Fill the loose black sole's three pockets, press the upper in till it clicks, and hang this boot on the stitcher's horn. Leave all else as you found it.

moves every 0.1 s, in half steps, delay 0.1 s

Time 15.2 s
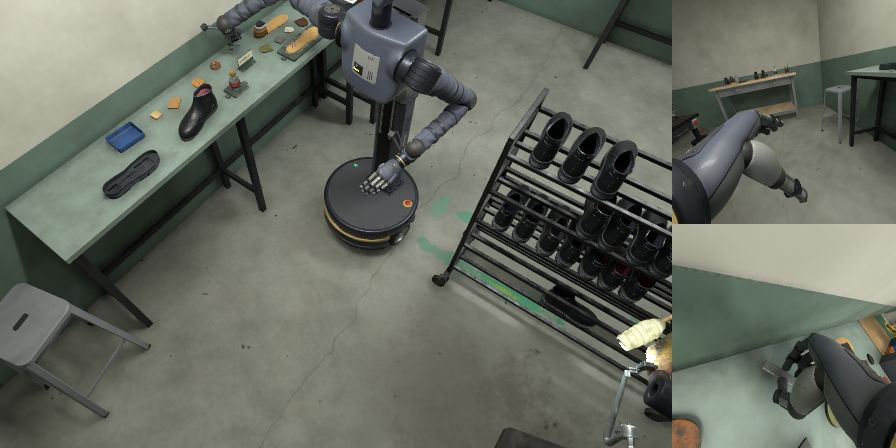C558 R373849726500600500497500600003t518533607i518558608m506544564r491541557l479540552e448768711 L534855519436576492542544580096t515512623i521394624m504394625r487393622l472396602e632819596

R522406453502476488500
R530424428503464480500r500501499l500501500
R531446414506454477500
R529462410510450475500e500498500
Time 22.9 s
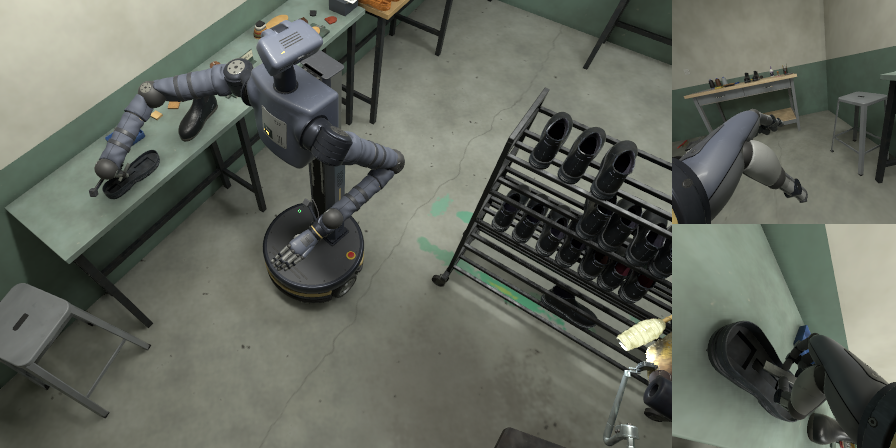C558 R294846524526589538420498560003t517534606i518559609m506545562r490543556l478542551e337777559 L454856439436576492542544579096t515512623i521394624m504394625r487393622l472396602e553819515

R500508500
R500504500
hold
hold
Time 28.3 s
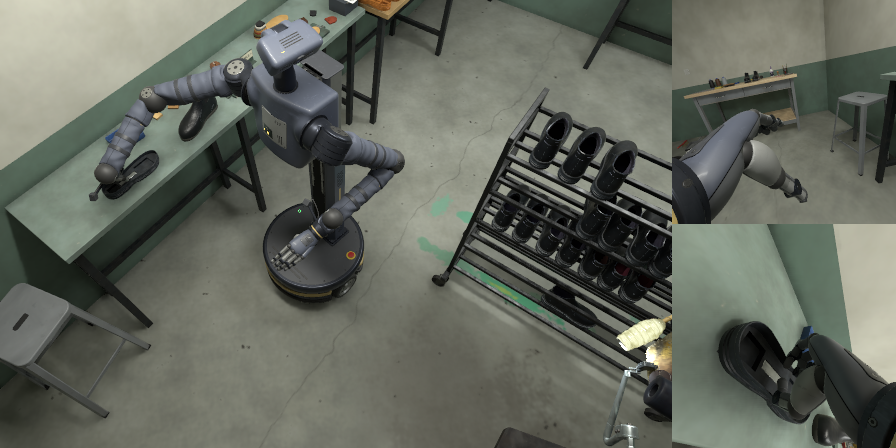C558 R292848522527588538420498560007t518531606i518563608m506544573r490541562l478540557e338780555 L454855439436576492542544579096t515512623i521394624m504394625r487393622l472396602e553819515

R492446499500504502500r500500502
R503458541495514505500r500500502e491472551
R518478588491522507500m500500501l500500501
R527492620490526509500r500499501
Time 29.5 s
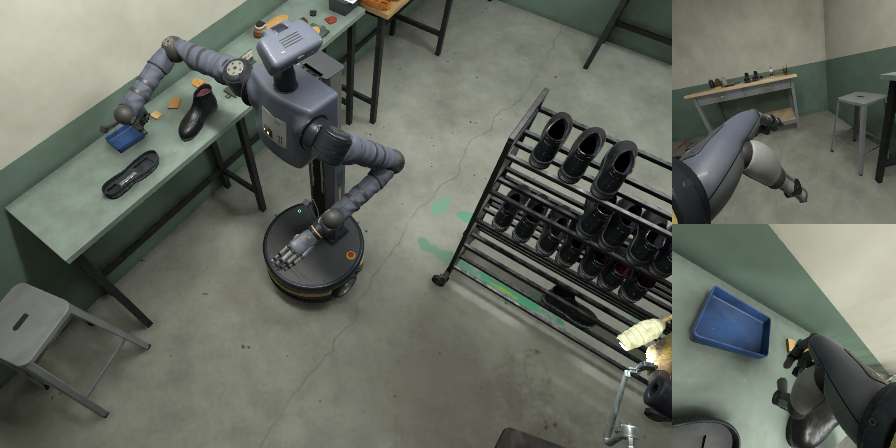C558 R305839580519597512458497591007t518531606i518563608m506543574r490540566l478539560e350769611 L454855439436576492542544579096t515512623i521394624m504394625r487393622l472396602e553819515

R532502621494528513500
R532504623496528513500e571476571
R532504621498528514500e575480563
R531504617498528514500e572480553
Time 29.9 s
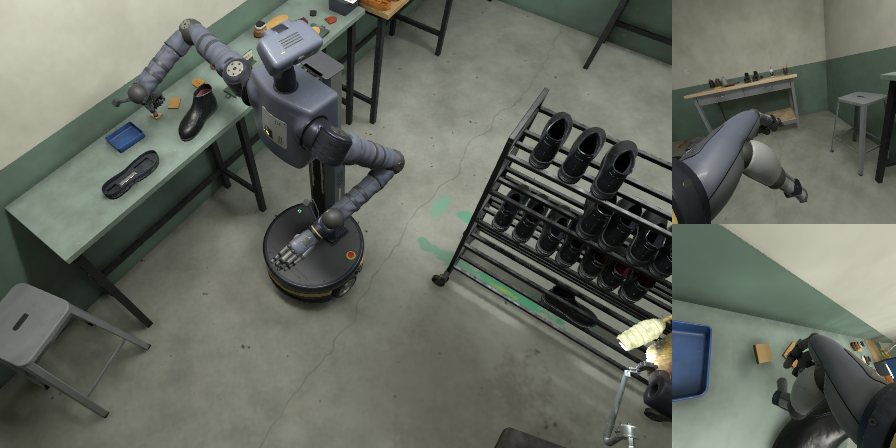C558 R311840606510599504478498598007t518531606i518563608m506543574r490540566l478539560e365762628 L454856439436576492542544579096t515512623i521394624m504394625r487393622l472396602e553819515

R530504611498526512500e564478541
R525504595498522510500e554484531
R518502574501516508500e543492523
R512506547501510506500e524494512
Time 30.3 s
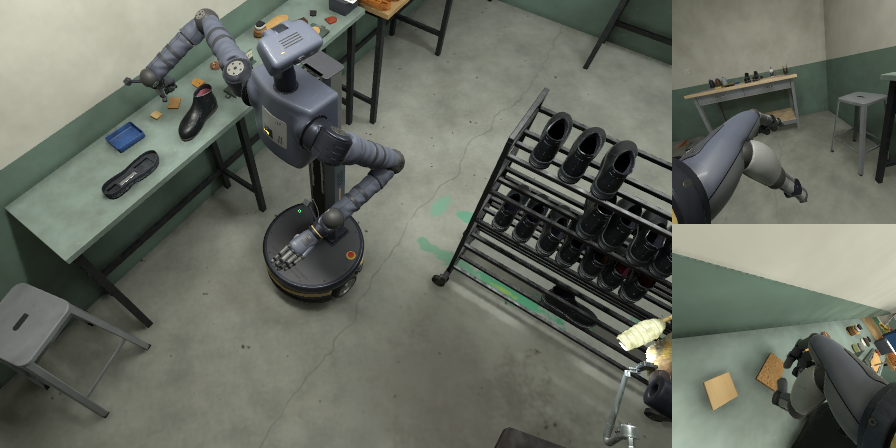C558 R317841628502600501496499600007t518531606i518563608m506543574r490540566l478539560e379759637 L454855439436576492542544579096t515512623i521394624m504394625r487393622l472396602e553819516

R506508523501506504500
R502506511
hold
hold
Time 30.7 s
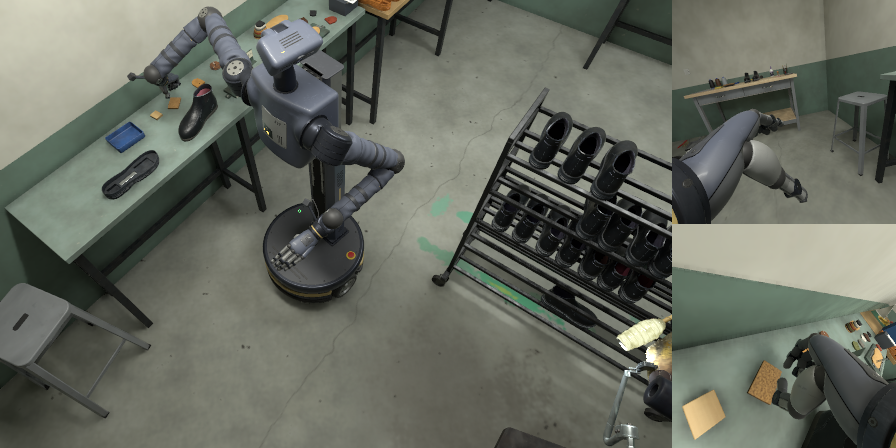C558 R318842633500600502500498600007t518531606i518563608m506543574r490540566l478539560e382758639 L454856439436576492542544579096t515512623i521394624m504394625r487393622l472396602e553819515

R502500500
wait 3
Rt500497505i499504506
Rt500486514i497517515
Rt501470517i497532516
Rt499464512i499536508
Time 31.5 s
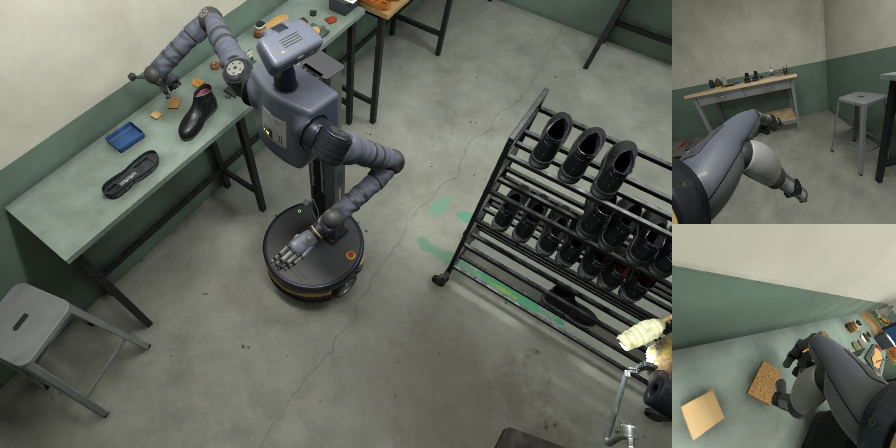C558 R318842633500600502500498600014t518527612i516569615m506544574r490540566l478539560e382758639 L454855439436576492542544579096t515512623i521394624m504394625r487393622l472396602e553819515

Rt498471504i500524501
Rt497485499i501512498
Rt498493499
Ri500501500
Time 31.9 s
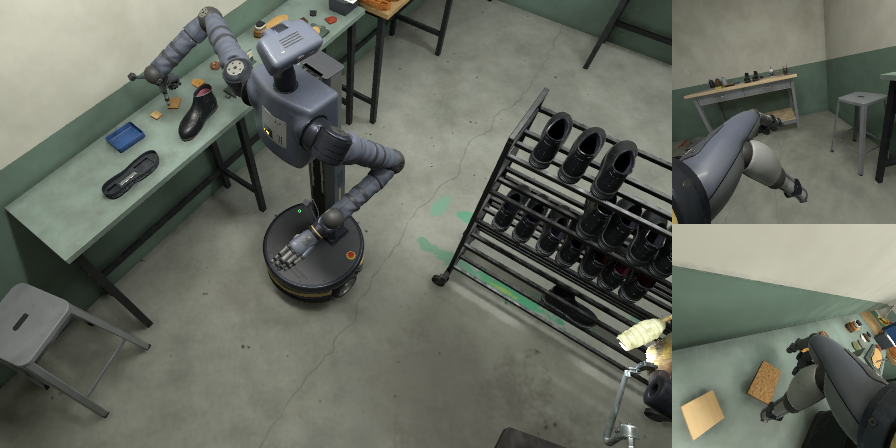C558 R318842633500600502500498600069t516491624i515605624m506544574r490540566l478539560e382758639 L454855439436576492542544579096t515512623i521394624m504394625r487393622l472396602e553819515

hold
hold
hold
R500510500t500510502i500495502
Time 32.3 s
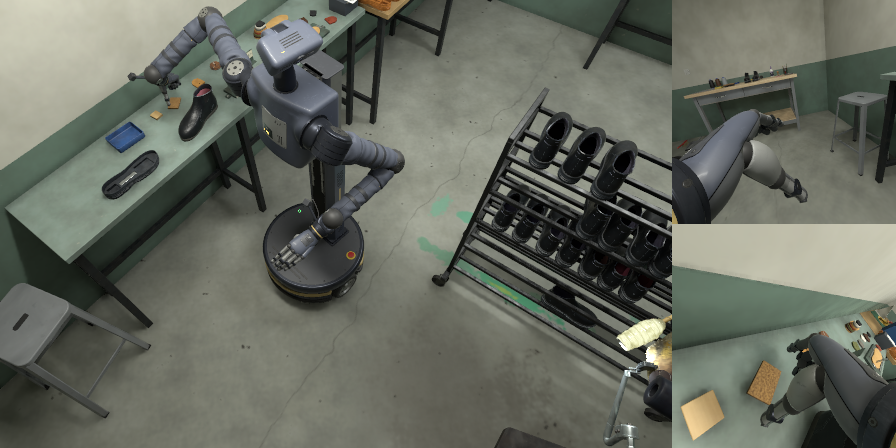C558 R318842633500600502500498600072t515488623i515606624m506544574r490540566l478539560e382758639 L454855439436576492542544579096t515512623i521394624m504394625r487393622l472396602e553819515

R498522500i500489502
R498538500i500489501
R498548502t500504500i500494500
R500542502t500499500i500501500
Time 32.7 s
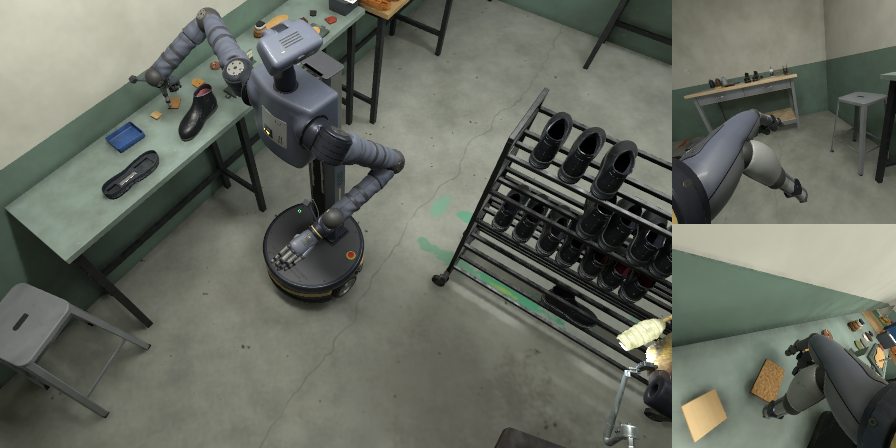C558 R318847633500600502500498600058t515497625i515595626m506544574r490540566l478539560e380758638 L454855439436576492542544579096t515512623i521394624m504394625r487393622l472396602e553819515

R500528500t500505500i500496501m500500499r500500499l501500499
R500512500t500502500i500499500m500500501r500500501l501500500
Ri500496500m500500499r499500500
Rt500505500i500494500m500500497r500500498l500500498
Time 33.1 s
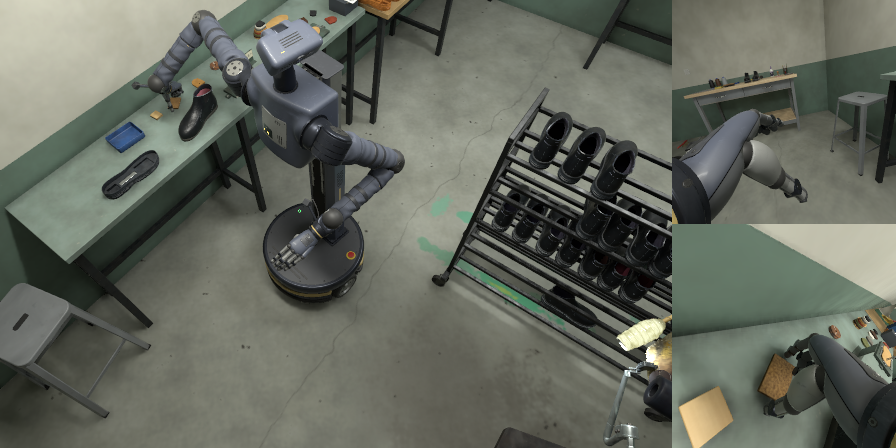C558 R318853633500600502500498600052t515501625i515592626m506544574r490540566l479539559e377759636 L454855439436576492542544579096t515512623i521394624m504394625r487393622l472396602e553819515

Ri500495500m499500500r500500501l500499500
Rt500509500m500500501r500500501l500500501
Rt500502499i500498499
Rt500502500i500497500
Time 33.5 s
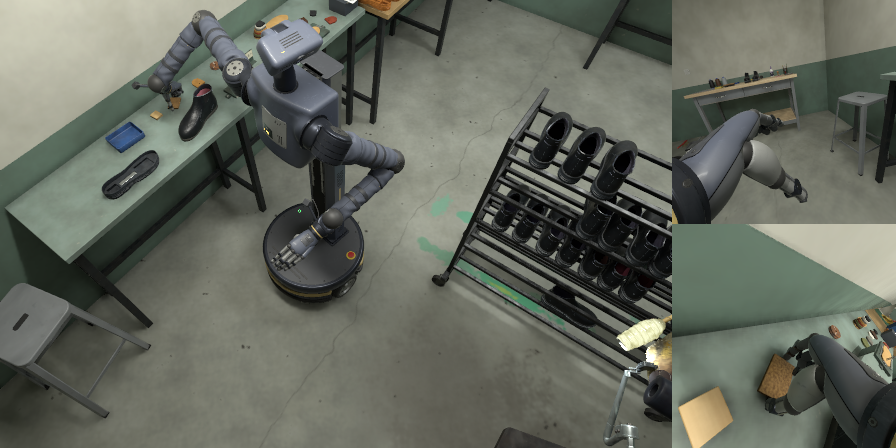C558 R318853633500600502500498600045t515505625i515588626m506543573r490540566l479539559e377759636 L454855439436576492542544579096t515512623i521394624m504394625r487393622l472396602e553819515

Rt500499500i500498500
Rt500505500i500495500m500500498r500500497l500500498
Rt500506500i500495500m500500497
Rt500508500i500494500m500500497r500500497l501500497
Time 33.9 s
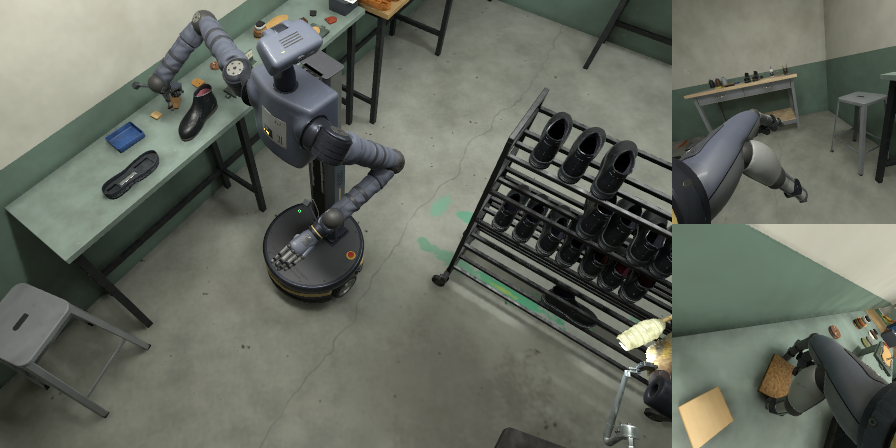C558 R318853633500600502500498600044t515506625i515586625m506544573r490540565l479539559e377759636 L454855439436576492542544579096t515512623i521394624m504394625r487393622l472396602e553819515

Rt500508500i500493500m500500497r500500497l501501497
Rm500500497r500500497
Ri501492500m500500497r500500497l500500498
R500496500m500500497r500500497l500500498
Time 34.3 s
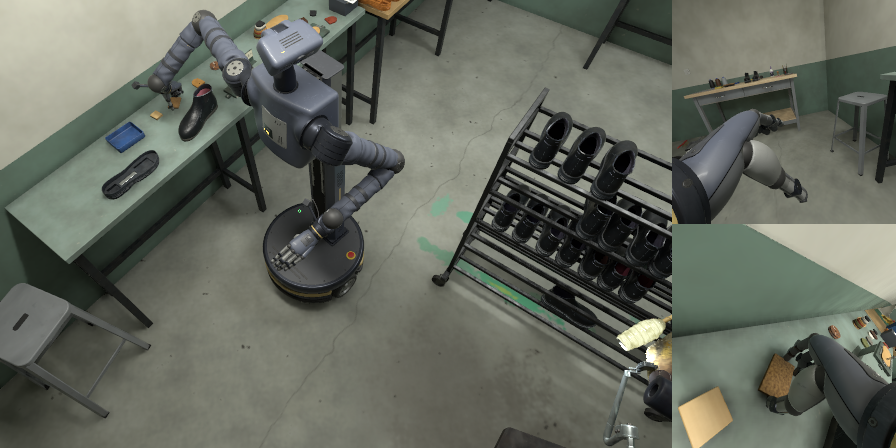C558 R318853633500600502500498600042t515508625i515586625m506544569r490540561l479540556e377759636 L454855439436576492542544579096t515512623i521394624m504394625r487393622l472396602e553819515

R500486500
R500468498i500494500m500500497r500501498l500501498
R501446496498498500500t500507500i500494500m500501498
R499440482498486500500t500497500i500504500m500499507r500500506l500499505
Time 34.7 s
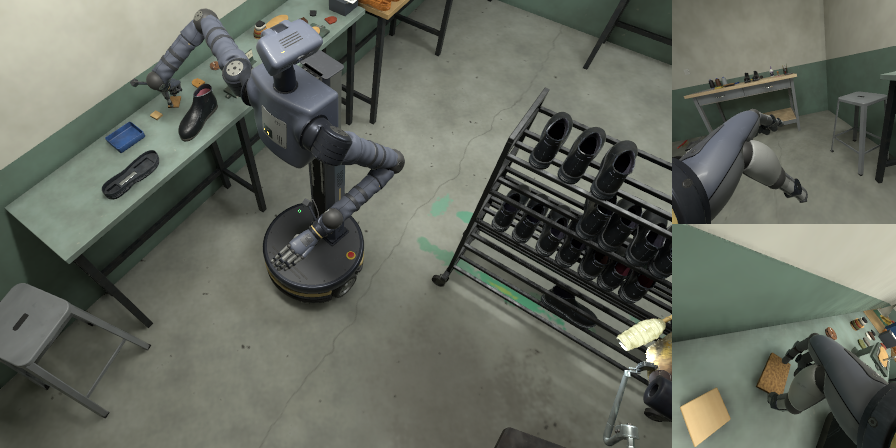C558 R318848633500600502499498600032t515514625i516579625m506544566r490540559l478541553e379758637 L454856439436576492542544579096t515512623i521394624m504394625r487393622l472396602e553819515

R495452459500468500500i500505500e524498512
R496476465502472500500e513500506
R496492485m500501503r500500502
Rr500500502l501500501
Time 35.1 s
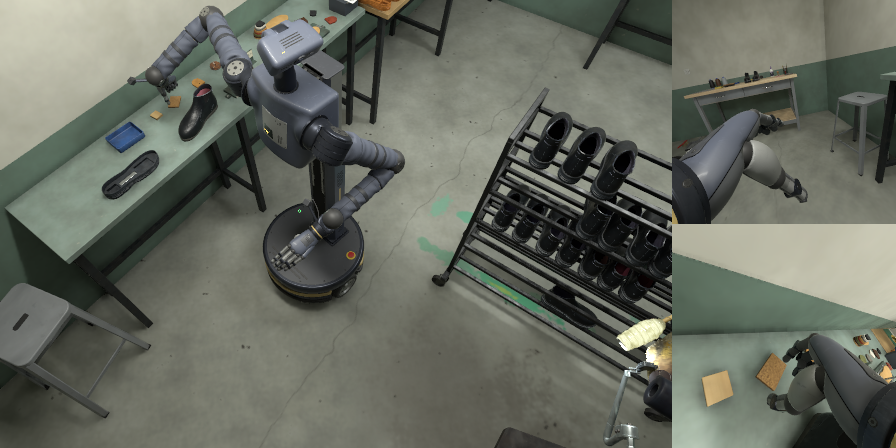C558 R317840627500600502483498599037t515511625i515583625m506543573r490540565l478539558e383757639 L454856439436576492542544579096t515512623i521394624m504394625r487393622l472396602e553819515

R500502500r500500501
hold
hold
R501502506500504500500t500498500i500502500
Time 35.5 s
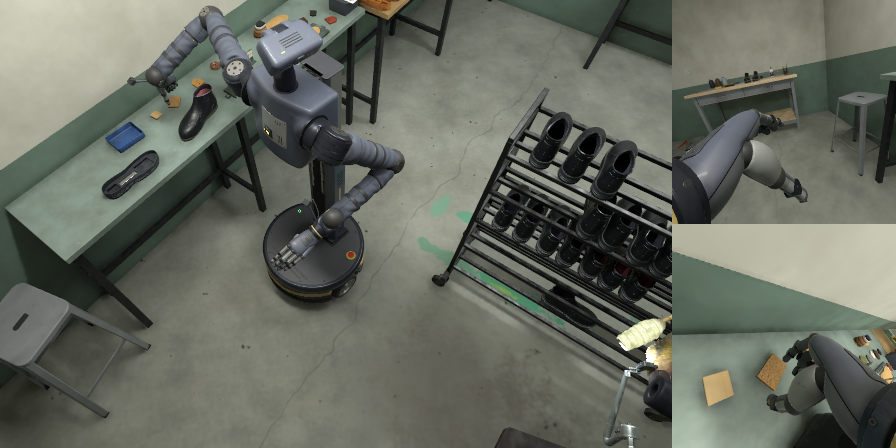C558 R317840627500600502483498599038t515510625i515583625m506544574r490540566l479539559e383757639 L454855439436576492542544579096t515512623i521394624m504394625r487393622l472396602e553819516

R501504516500508500500t500490500i500510500
R502508527500514500500t500490500i500511500
R502510535500518500500
R501508529500516500500
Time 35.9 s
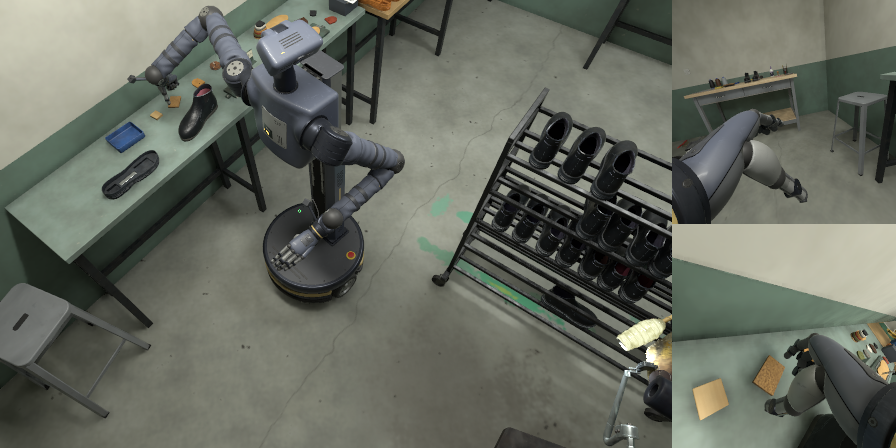C558 R318841631500600502491498600051t515502625i515592625m506544574r490540566l479539559e383757639 L454855439436576492542544579096t515512623i521394624m504394625r487393622l472396602e553819516

R501504518500510500500
R500502510500506500500
R501500504
hold
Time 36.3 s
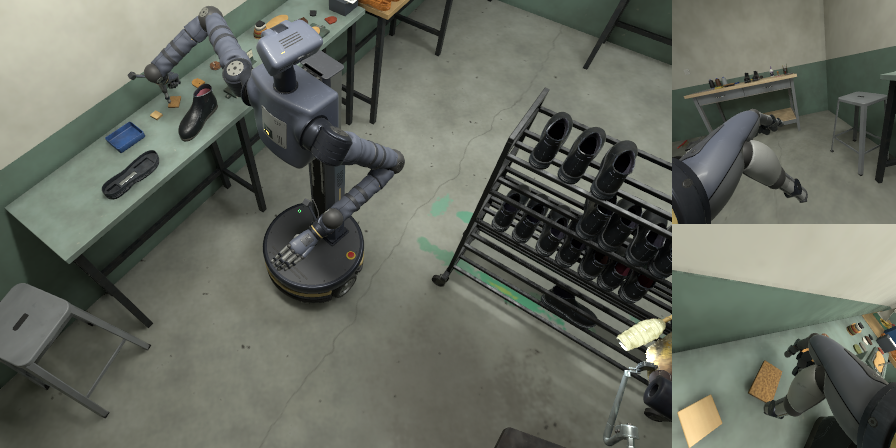C558 R318842635500600502498498600054t515500625i515594625m506544574r490540566l479539559e383757639 L454855439436576492542544579096t515512623i521394624m504394625r487393622l472396602e553819515

hold
R500510500
R500522500
R500538502
R500548502
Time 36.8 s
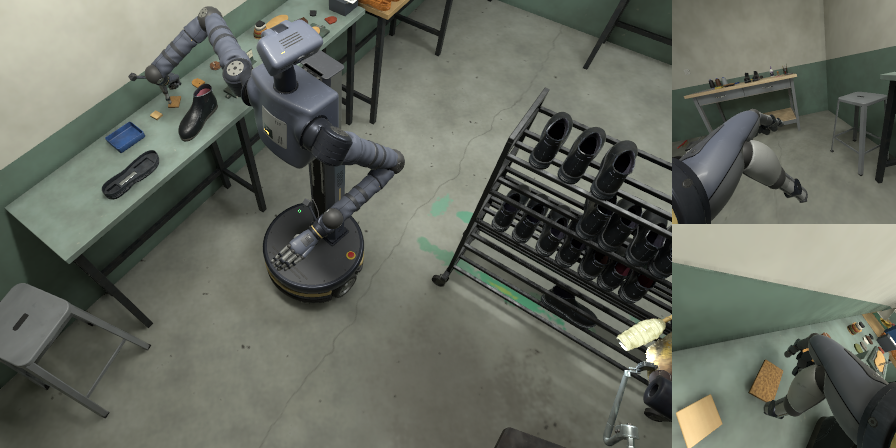C558 R318845635500600502498498600054t515500625i515594625m506544574r490540566l479539559e382758639 L454855439436576492542544579096t515512623i521394624m504394625r487393622l472396602e553819515

R500542500
R500526500
R502512500
hold
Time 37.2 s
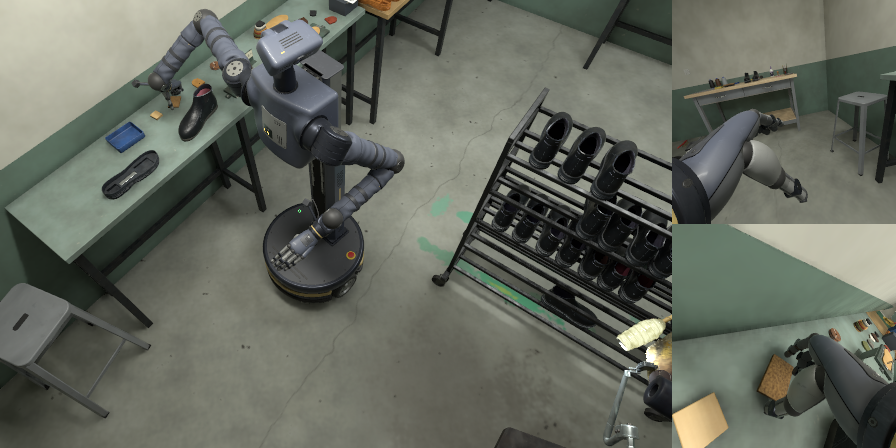C558 R318853635500600502498498600054t515500625i515594625m506544574r490540566l479539559e378759637 L454855439436576492542544579096t515512623i521394624m504394625r487393622l472396602e553819515

hold
Rt500503500i500496500
Rt500507500i500493500
Rt500504500i500495500m500500499r500500499
Rm499500500r500500501
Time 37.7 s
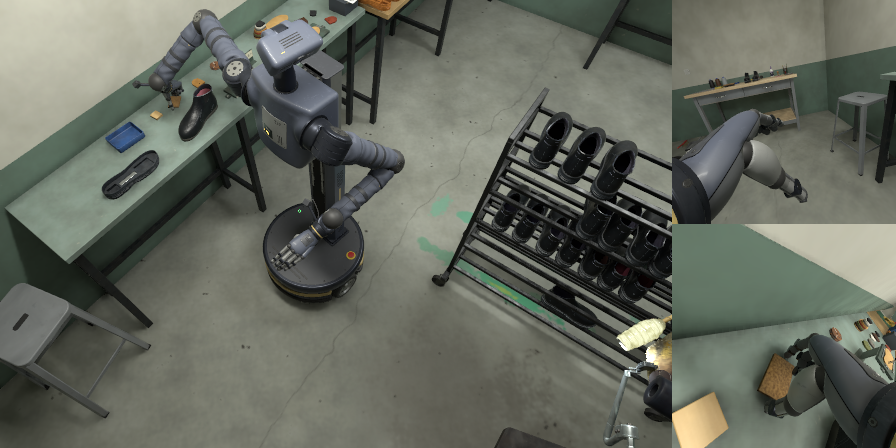C558 R318853635500600502498498600049t515503625i515590625m506544574r490540566l479539559e378759637 L454855439436576492542544579096t515512623i521394624m504394625r487393622l472396602e553819515

Rt500504500i500495500m500500501r500500501
Rm500500501
hold
Rt500502500m500500499r500500499
R500500500t500506500i500493500m500500497r500500497l500500498
hold
Rt500507500i500492500m500500497r500500497l500500497
Rt500508500m500500497r500500497
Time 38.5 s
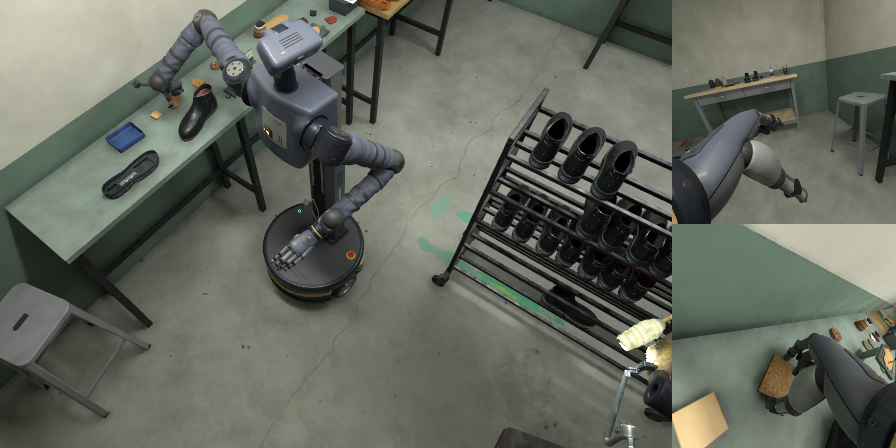C558 R318853635500600502498498600043t515507624i515585625m506544572r490540564l479539558e378759637 L454855439436576492542544579096t515512623i521394624m504394625r487393622l472396602e553819516

Rm500500497r500500497l501501498
Rm500500497r500500497l501501498
hold
Rt500506500i500494500m500500498r500500498l500500499
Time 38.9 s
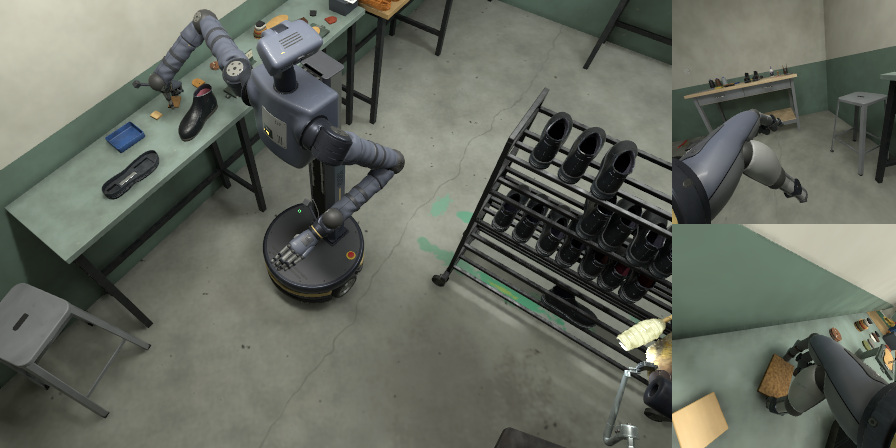C558 R318853635500600502498498600042t515507624i515585625m506544568r490540560l479540555e378759637 L454855439436576492542544579096t515512623i521394624m504394625r487393622l472396602e553819516

Rt500502500i500498500m500500501r500500501
Rt500499500i500501500l500500501
Rt500498500i500502500
Rt500498500i500502500
hold
Rt500499500
R500502500t501500500i500502500m500500502r500500502l500500501
Rt500504500i500496500m500500505r500500505l500499504
R500502500l500499504
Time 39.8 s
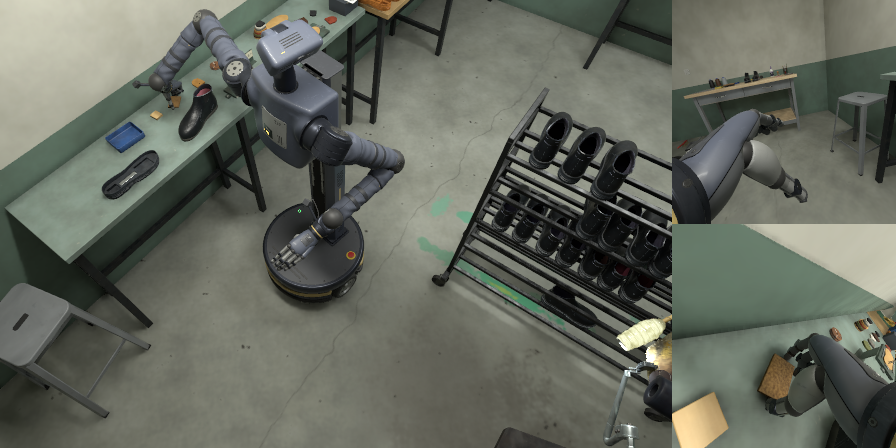C558 R318854635500600502498498600046t515504624i515588625m506544569r490540562l479540555e378759637 L454855439436576492542544579096t515512623i521394624m504394625r487393622l472396602e553819515

Rt500505500
Rt500502500
Rt501507500i501494500m500500498r500501498l500500499
Ri501493500m500500497r500500497l501500497
Rt501509500i501493500m500500497
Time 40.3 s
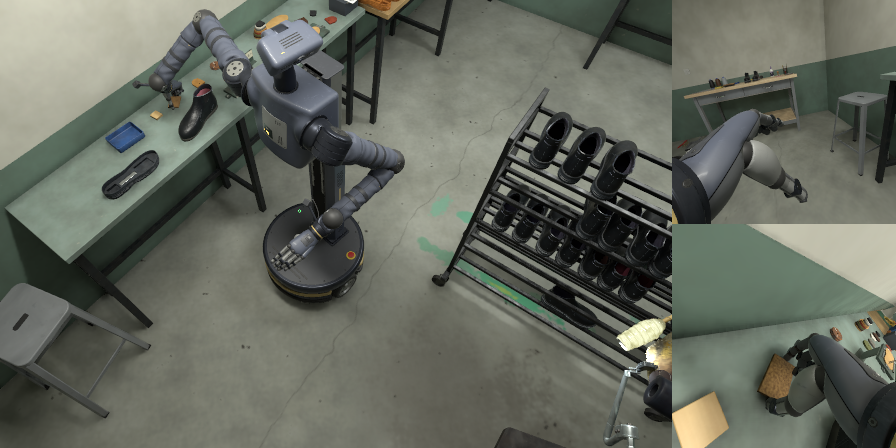C558 R318854635500600502498498600044t515506624i515585625m506544573r490540565l479539559e378759637 L454856439436576492542544579096t515512623i521394624m504394625r487393622l472396602e553819515

Rt500509500i500493500m500500497r500500497
Rm500500497r500500497l500500498
Rm500500497l500500498
Rm500500497r499500497l500500498
R500500500m500500497l500501498
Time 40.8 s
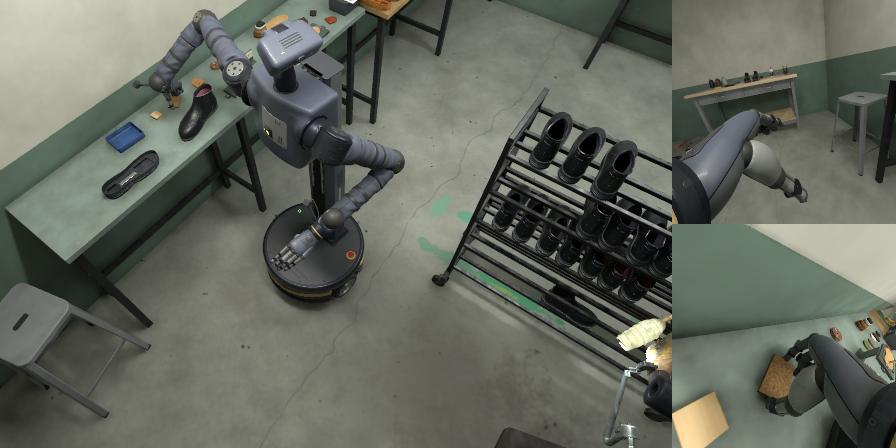C558 R318854635500600502498498600043t515506624i515585625m506544569r491540561l479539555e378759636 L454856439436576492542544579096t515512623i521394624m504394625r487393622l472396602e553819515

R500490500
R500478500m500501498r500501498l500501498
R500456498
R499438492500494500500e530496515
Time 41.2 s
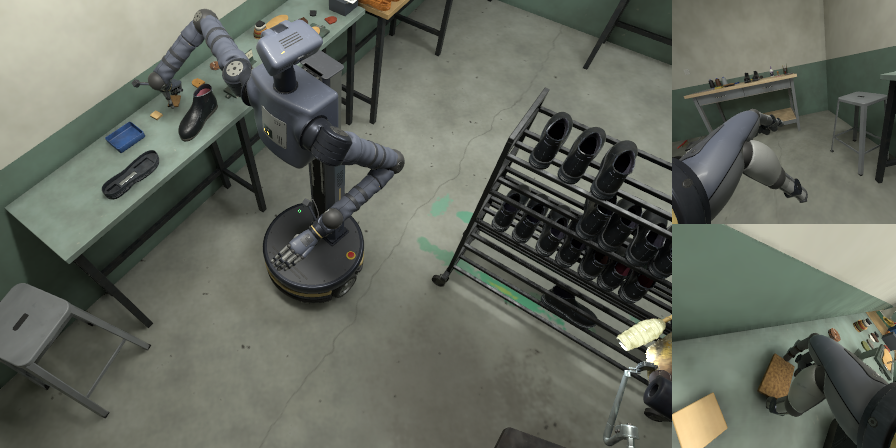C558 R318851635500600502498498600043t515507624i515585625m506544566r490540559l478540553e379758637 L454855439436576492542544579096t515512623i521394624m504394625r487393622l472396602e553819515

R497440469500478500500i501492500r500502499l500501499
R493456444500460500500
R492470430500448500500
R490478425500444500500
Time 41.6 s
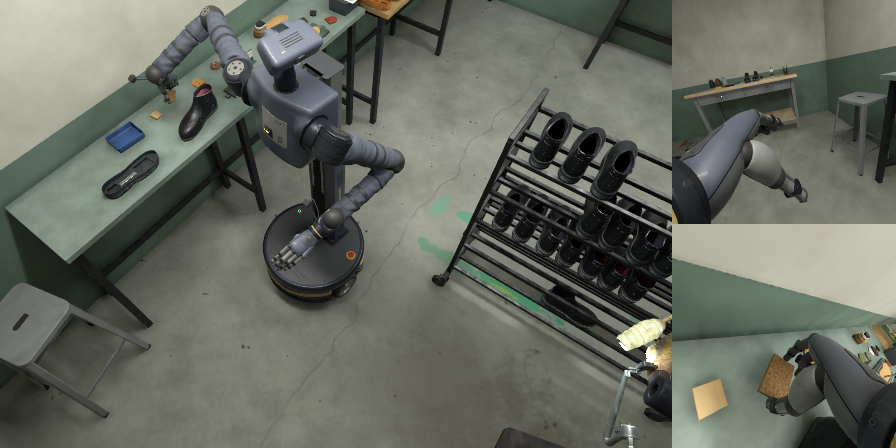C558 R317840629500600502482498598043t515507624i515585625m506545565r490542557l478541552e384757640 L454855439436576492542544579096t515512623i521394624m504394625r487393622l472396602e553819515

R491482423500442500500
R491484423500442500500
R491486423498442500500
R491488423498442500500e502502500
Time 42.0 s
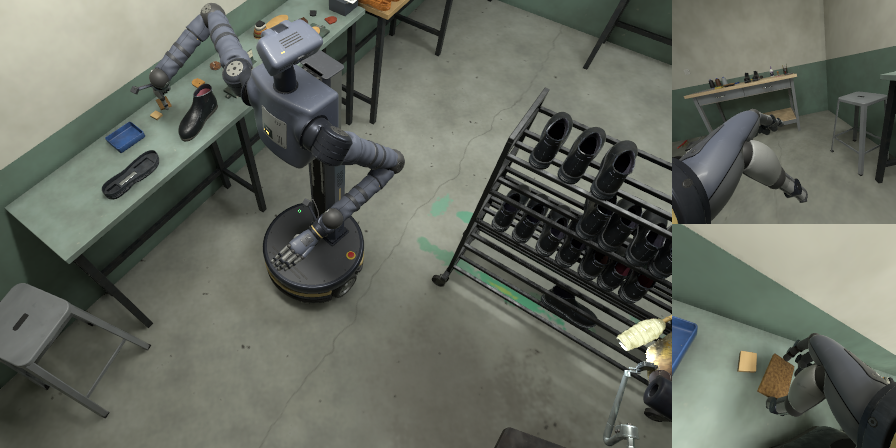C558 R315836613499600502443498582043t515507624i515585625m506545565r490542557l478541552e385755640 L454855439436576492542544579096t515512623i521394624m504394625r487393622l472396602e553819515

R491488423500442500500e502504502
R491488423500444502500
R491490423498444500500
R491494423498442500500
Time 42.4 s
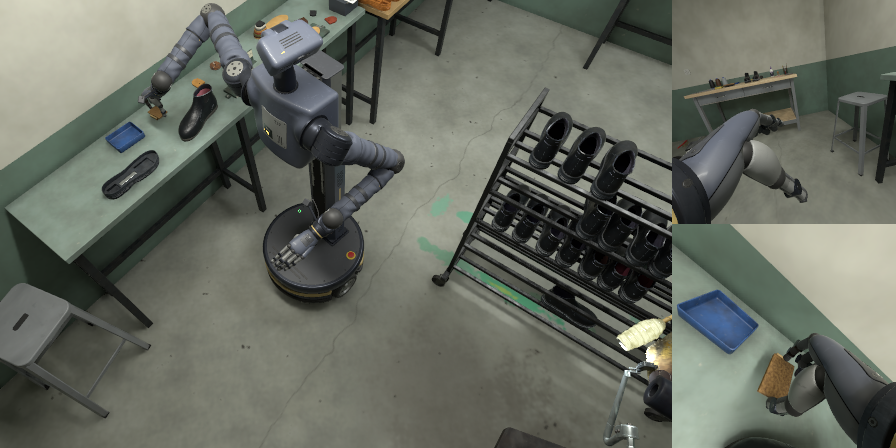C558 R313833596498600502414498551043t515507624i515585625m506545565r490542557l478541552e385755640 L454855439436576492542544579096t515512623i521394624m504394625r487393622l472396602e553819516

R491500423498442500500
R492506426500444500500
R490510425500444500500
R490512425498442502500
